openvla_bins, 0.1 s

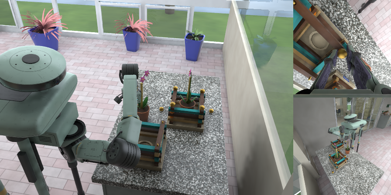R -71 87 1241, 0 80 59, -60 -48 64, 23. Base. Camera 967, 0 -81 -59

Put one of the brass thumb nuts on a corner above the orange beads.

128 128 128 128 161 152 3 128 128 128
